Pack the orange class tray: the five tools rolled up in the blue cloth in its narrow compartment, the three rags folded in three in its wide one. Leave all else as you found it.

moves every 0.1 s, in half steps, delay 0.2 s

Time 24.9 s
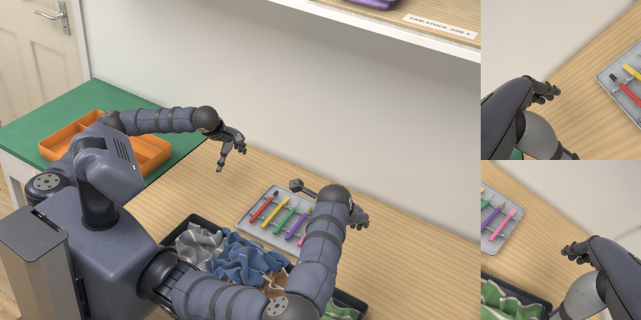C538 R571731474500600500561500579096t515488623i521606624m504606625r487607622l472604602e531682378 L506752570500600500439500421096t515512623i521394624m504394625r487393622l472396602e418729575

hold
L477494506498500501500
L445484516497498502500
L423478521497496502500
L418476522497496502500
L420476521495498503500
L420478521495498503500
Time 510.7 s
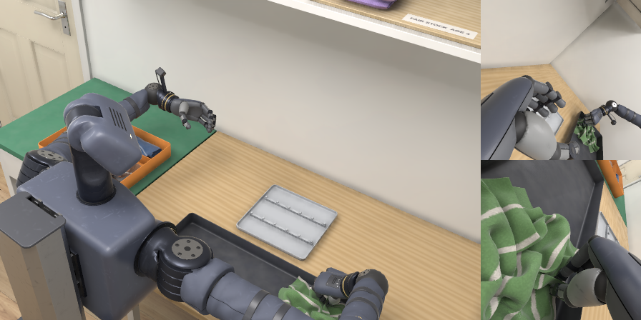C538 R572788468516596524417500555000t515539625i516553626m506545562r490543556l478542551e552712382 L481733587528510405404500472053t515487625i521420625m504419625r487419622l472417609e389743571

R494456499
R494456499
R494458499
R494458499
R496456501
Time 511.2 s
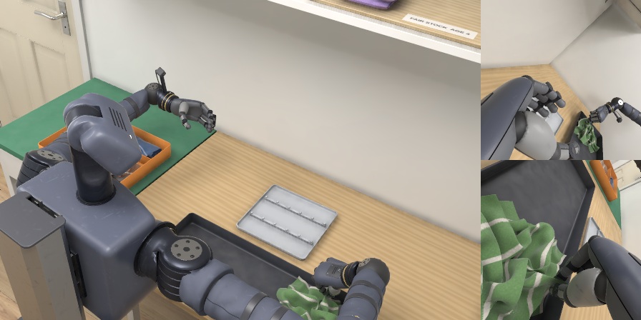C538 R571777468516596525417500555000t515539625i516553626m506545562r490543556l478542551e550711379 L481733587528510405404500472053t515487625i521420625m504419625r487419622l472417609e389743571

R494456499
R493456500
R486452507498500504500
R476446514497500507500
R474444518496500508500
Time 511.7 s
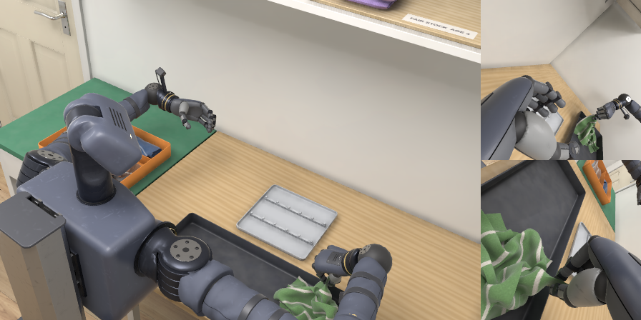C538 R569765468516596525417500555000t515539625i516553626m506545562r490543556l478542551e548710377 L481733587528510405404500472053t515487625i521420625m504419625r487419622l472417609e389743571

R474442518496500508500
R474442518496500508500
R472444516496500508500
R472442516496500508500
R472442516497500509500
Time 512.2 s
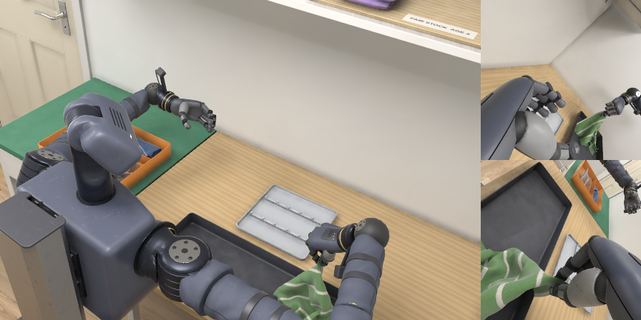C538 R562750472510597521417496556000t515539625i516553626m506545562r490543556l478542551e551710379 L481733587528510405404500472053t515487625i521420625m504419625r487419622l472417609e389743571

R474444518497502509500
R474444518496502508500
R472442516496500508500
R472444519496500508500
R469448526497500507500
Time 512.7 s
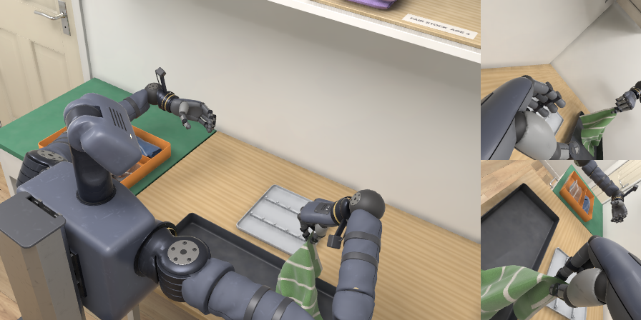C538 R554734477503598517418492557000t515539625i516553626m506545562r490543556l478542551e554709385 L481733587528510405404500472053t515487625i521420625m504419625r487419622l472417609e389743571

R468454531497500507500e516482538
R466456535497500507500e517478539
R466456535497500507500 L500500500
R464456536496500508500
R466456535496502508500
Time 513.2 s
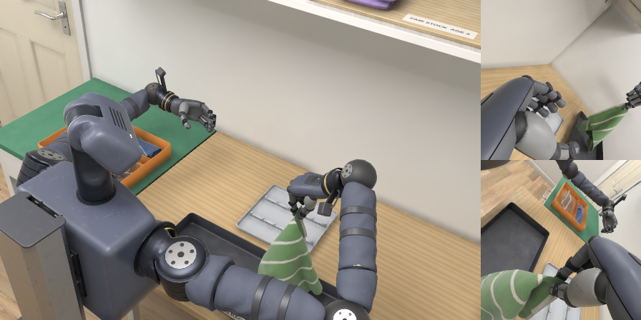C538 R546720484496599514418489557000t515539625i516553626m506545562r490543556l478542551e559705395 L481733587528510405404500472053t515487625i521420625m504419625r487419622l472417609e389743571

R466456535497502507500
R466456535498500508500
R464456536498500508500
R466456535497500507500
R466456535497500507500e503470544
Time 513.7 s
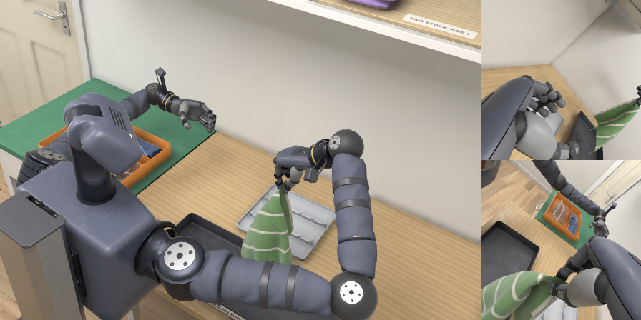C538 R536709494489599510420485558000t515539625i516553626m506545562r490543556l478542551e563700407 L481733587528510405404500472053t515487625i521420625m504419625r487419622l472417609e389743571

R466456535497502507500
R466456535497502507500
R466458535497500507500
R467468537497500507500
R471480539497500507500
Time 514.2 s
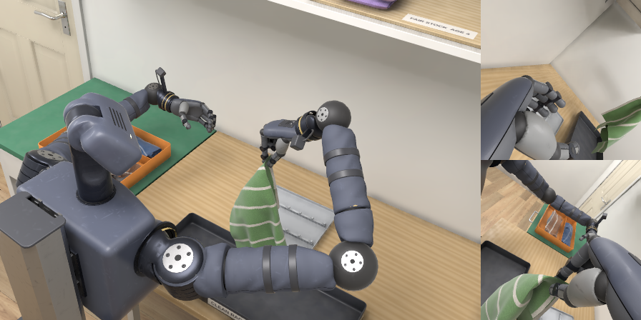C538 R526696503483598508421482559000t515539625i516553626m506545562r490543556l478542551e564693420 L481733587528510405404500472053t515487625i521420625m504419625r487419622l472417609e389743571

R472486541499500506500
R471488539498502504500
R473488538498502504500e493482539
R473486538497500507500e492482537
R471486539497500507500
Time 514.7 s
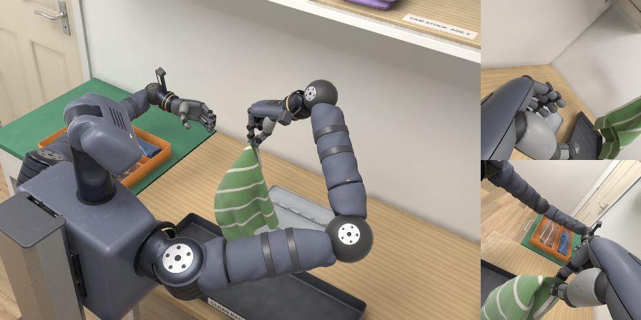C538 R518690514478598505422480559000t515539625i516553626m506545562r490543556l478542551e563688433 L481733587528510405404500472053t515487625i521420625m504419625r487419622l472417609e389743571

R472486541499500506500
R472486541499500506500
R474486540497502507500
R473486538497502507500
R473486538498500504500e483484536
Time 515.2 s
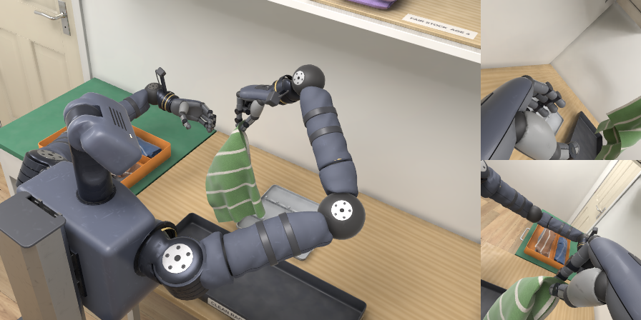C538 R510687525473596503423477560000t515539625i516553626m506545562r490543556l478542551e560684445 L481733587528510405404500472053t515487625i521420625m504419625r487419622l472417609e389743571

R477490533499500503500
R482494527499500503500
R484498523499500503500
R486498522499500503500
R484498523499502503500
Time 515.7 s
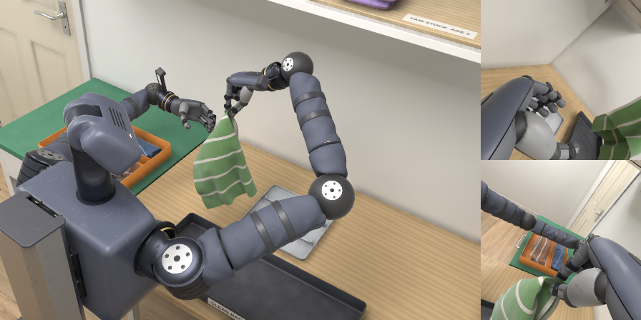C538 R503684534469595501425475561000t515539625i516553626m506545562r490543556l478542551e556681454 L481733587528509405404500472053t515487625i521420625m504419625r487419622l472417609e389743571

R484498523
R490498514
hold
hold
R502500499
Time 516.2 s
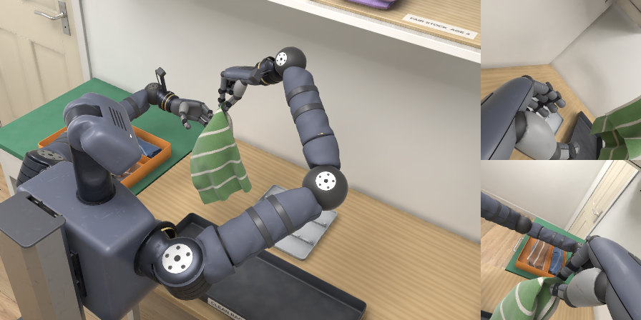C538 R499683540468595500425474562000t515539625i516553626m506545562r490543556l478542551e554681460 L481733587528509405404500472053t515487625i521420625m504419625r487419622l472417609e389743571

hold
R500500500498500501500
hold
hold
hold
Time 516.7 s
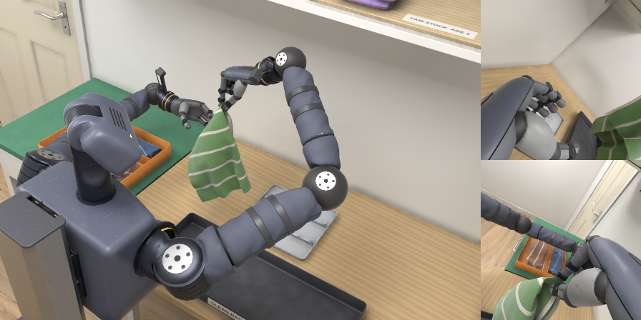C538 R500683540467595500426474562000t515539625i516553626m506545562r490543556l478542551e554681460 L481733587528510405404500472053t515487625i521420625m504419625r487419622l472417609e389743571

hold
hold
hold
hold
hold
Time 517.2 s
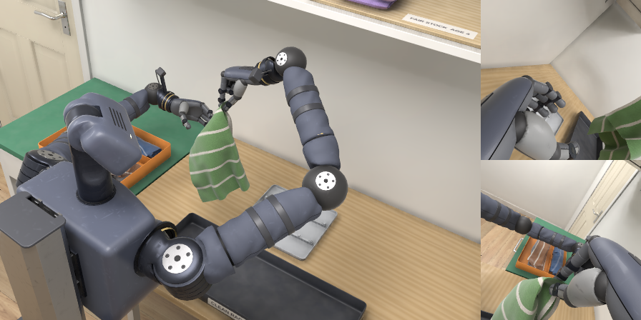C538 R500683540467594500426474562000t515539625i516553626m506545562r490543556l478542551e554681460 L481733587528510405404500472053t515487625i521420625m504419625r487419622l472417609e389743571

hold
hold
hold
hold
hold
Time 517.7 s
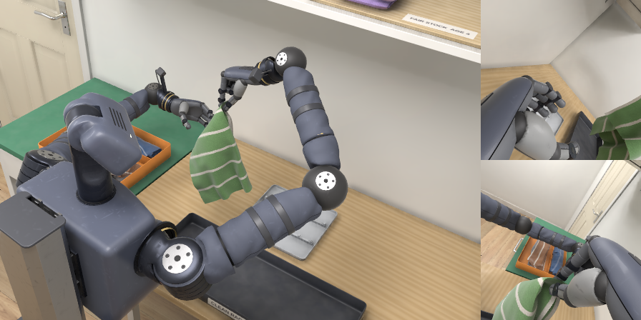C538 R500683540467594500426474562000t515539625i516553626m506545562r490543556l478542551e554681460 L481733587528510405404500472053t515487625i521420625m504419625r487419622l472417609e389743571

hold
hold
hold
hold
hold
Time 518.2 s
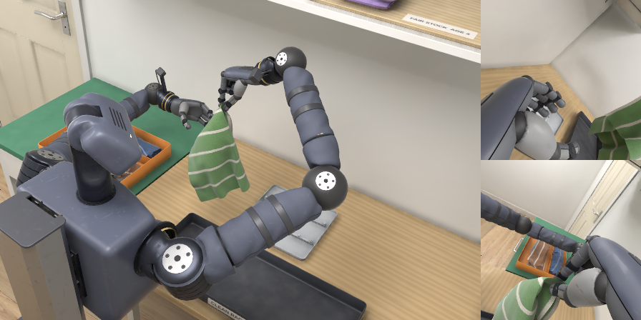C538 R500683540467594500426474562000t515539625i516553626m506545562r490543556l478542551e554681460 L481733587528510405404500472053t515487625i521420625m504419625r487419622l472417609e389743571

hold
hold
hold
hold
hold
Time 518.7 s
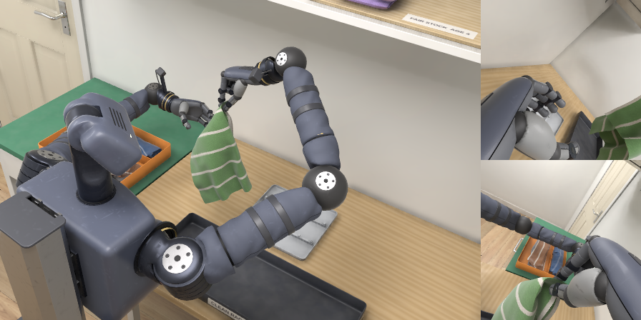C538 R500683540467594500426474562000t515539625i516553626m506545562r490543556l478542551e554681460 L481733587528510405404500472053t515487625i521420625m504419625r487419622l472417609e389743571

hold
hold
hold
hold
hold
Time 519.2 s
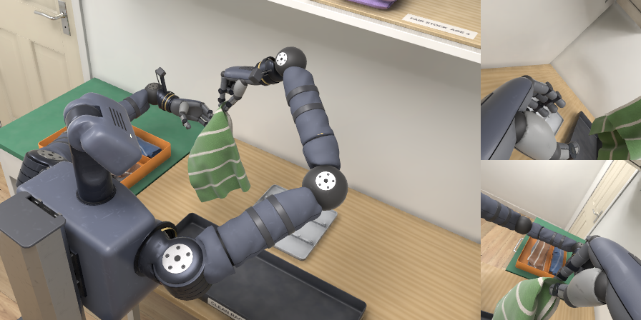C538 R500683540467594500426474562000t515539625i516553626m506545562r490543556l478542551e554681460 L481733587528510405404500472053t515487625i521420625m504419625r487419622l472417609e389743571

hold
hold
hold
hold
hold
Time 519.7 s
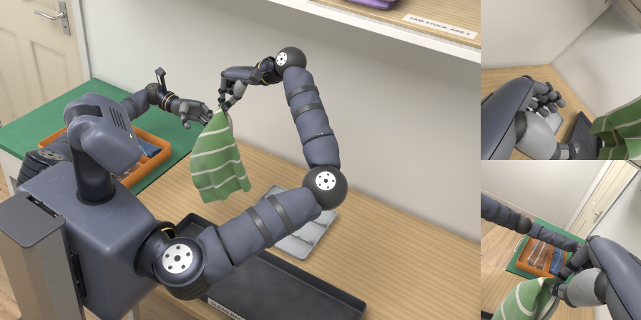C538 R500683540467594500426474562000t515539625i516553626m506545562r490543556l478542551e554681460 L481733587528510405404500472053t515487625i521420625m504419625r487419622l472417609e389743571

hold
hold
hold
R497500499504492499500 L506498491497504499500t500495500i500503500m500503500r500504500l500505500
R494502499509484496500 L515496483497508499500t500493500i500511500m500511500r500511500l500506500
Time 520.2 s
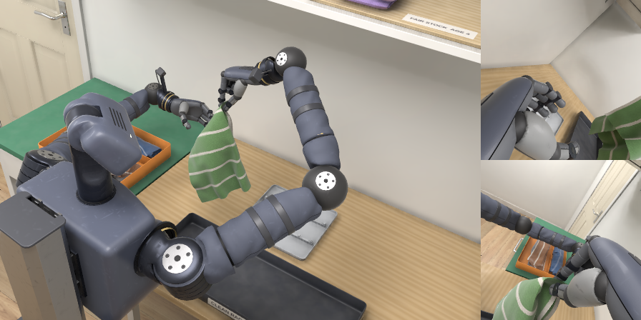C538 R500683540467594500426474562000t515539625i516553626m506545562r490543556l478542551e554681460 L481733587528510405404500472053t515487625i521420625m504419625r487419622l472417609e389743571

R493502500512480497500 L518494480497510499500i500510500m500510500r500505500l500506500
R494502499511482498500e497502509 L518494480500510500500t500495500i500505500m500505500r500506500l500506500
R493502497509482496500 L515494480500510500500t500496500i500502500m500502500r500503500l500505500
R491502497509482496500 L515494480497510499500t500498500i500502500
R492502498511482498500 L515496480497510499500t500493498i500505499m500504499
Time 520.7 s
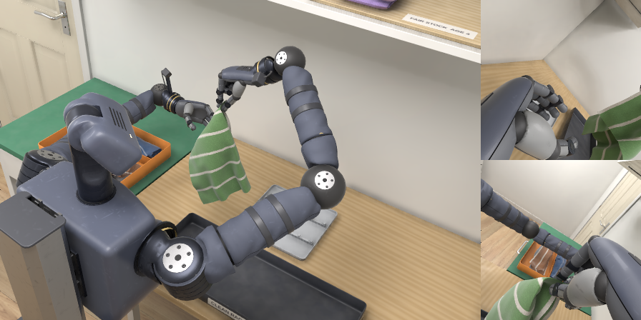C538 R499684540469595503418472550000t515539625i516553626m506545562r490543556l478542551e553682462 L484732583522508403402500478036t515480625i521429625m504429625r487426622l472424609e393743571

R494502499511482498500 L518496480500512500500t500497500i500501500m500501500
R494504499509480496500 L518494480500512500500t500499500i500499500
R493502497509480496500 L515494480497510499500
R492502498512482497500 L515496480497510499500
R492502498512482497500 L515494480500510500500
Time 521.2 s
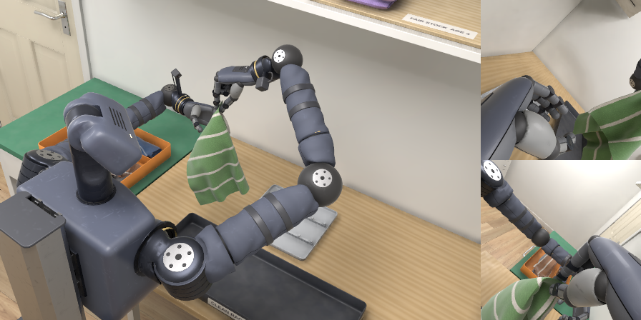C538 R497685540471596507410471532000t515539625i516553626m506545562r490543556l478542551e552684466 L488730578511507401401500488029t515475624i521431625m504431625r487430622l472427609e400743571

R494502499509482496500 L518494480500510500500
R494502499509482496500 L518494480497510499500
R494502499509482496500e492496510 L515496480497510499500
R492502498511482498500 L515496480500510500500
R492502498511482498500 L515494480500510500500
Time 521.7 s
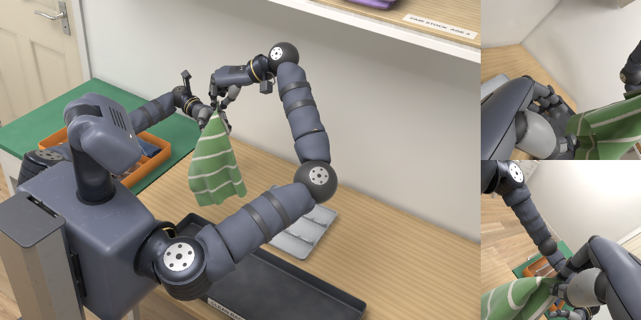C538 R495685540473596512405472512000t515539625i516553626m506545562r490543556l478542551e551685470 L492729572502505400400500498031t515476624i521430625m504430625r487430622l472427609e407742571

R493502497509482496500 L516494481498510501500
L509498489
hold
R499500498500500500500 L500500500
hold
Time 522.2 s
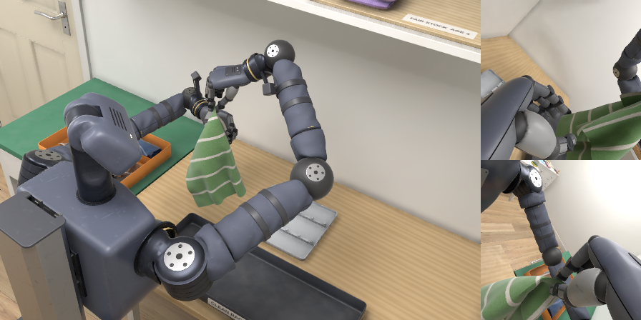C538 R493686539474595516403474496000t515539625i516553626m506545562r490543556l478542551e549685472 L496728568494504400400499506031t515476624i521430625m504430625r487430622l472427609e413741570

R500500500
hold
hold
hold
hold
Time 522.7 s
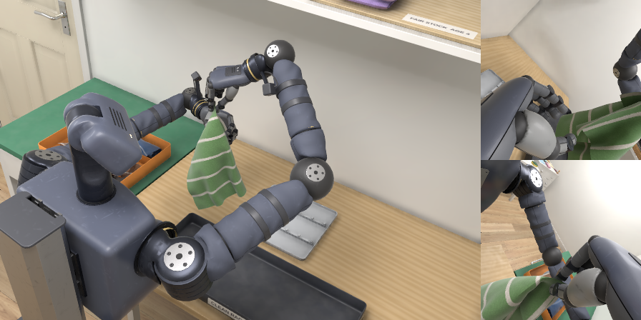C538 R493686539474595516403474496000t515539625i516553626m506545562r490543556l478542551e549685472 L496728568494504400400499506031t515476624i521430625m504430625r487430622l472427609e413741570

hold
hold
hold
hold
hold
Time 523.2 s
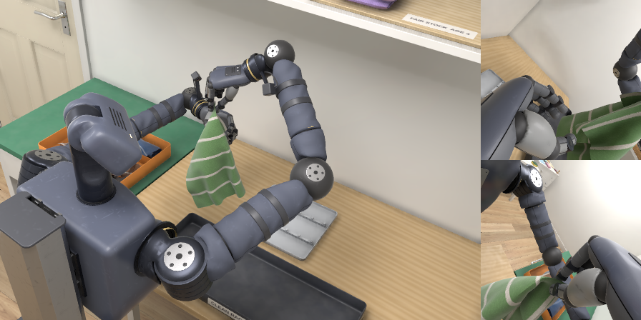C538 R493686539474595516403474496000t515539625i516553626m506545562r490543556l478542551e549685472 L496728568494504400400499506031t515476624i521430625m504430625r487430622l472427609e413741570

hold
hold
hold
hold
hold
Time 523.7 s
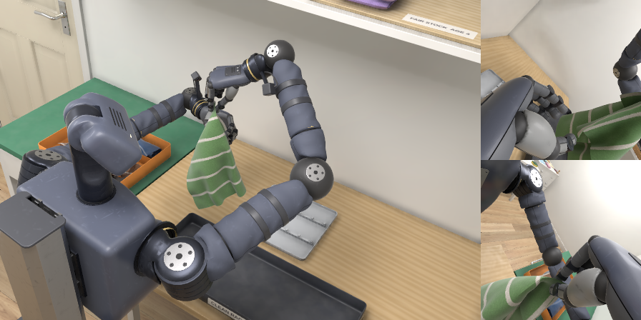C538 R493686539474595516403474496000t515539625i516553626m506545562r490543556l478542551e549685472 L496728568494504400400499506031t515476624i521430625m504430625r487430622l472427609e413741570

hold
hold
L493498497500486500500
L485496493500472500500e423526504
L482494491499466498500
L482492491499466498500
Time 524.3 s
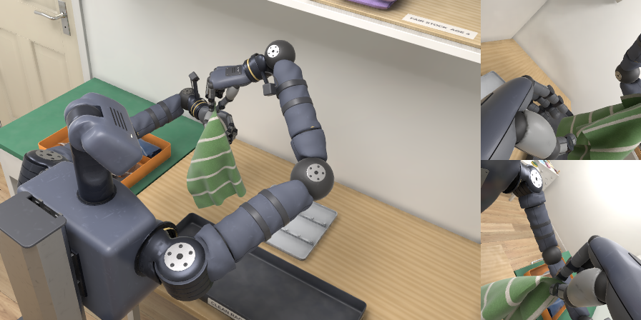C538 R494686539474595516404474496000t515539625i516553626m506545562r490543556l478542551e549685472 L496728567501504400400499499031t515476624i521430625m504430625r487430622l472427609e410742570

L484494491500466500500
L486496490500468500500
L485494489500468500500
L483494490500466500500
L483494490500466500500
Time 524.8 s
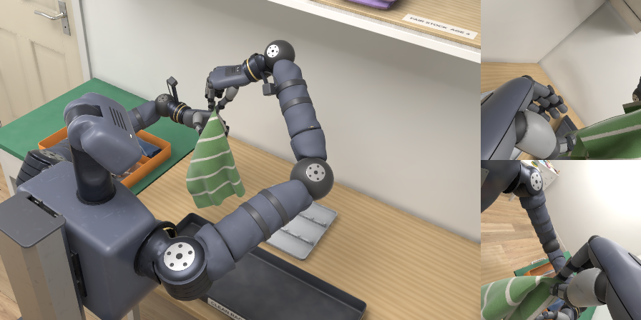C538 R493686539474595516404474496000t515539625i516553626m506545562r490543556l478542551e549685472 L492726565532504405405500468031t515476624i521430625m504430625r487430622l472427609e388749568

L488494489500470500500
L499496484500482500500e463488496
L508500480
L514500481
L514502481
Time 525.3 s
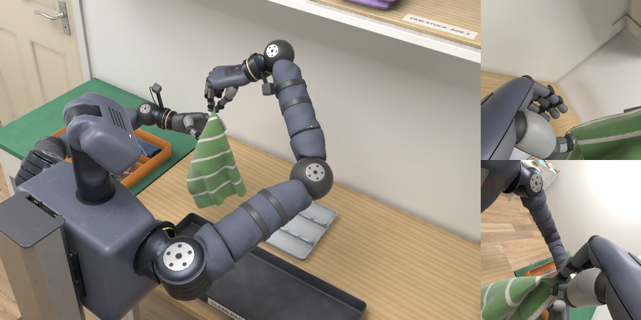C538 R493686539474595516403474496000t515539625i516553626m506545562r490543556l478542551e549685472 L490725562554504416416500446031t515476624i521430625m504430625r487430622l472427609e372748566

L513502479
L513500479
L513500479
L512500482
L508500487
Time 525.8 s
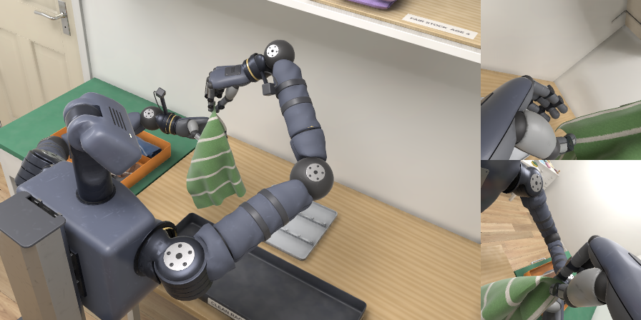C538 R493686539474595516403474496000t515539625i516553626m506545562r490543556l478542551e549685472 L494725556553504416415500447031t515476624i521430625m504430625r487430622l472427609e373748566

hold
hold
hold
hold
hold
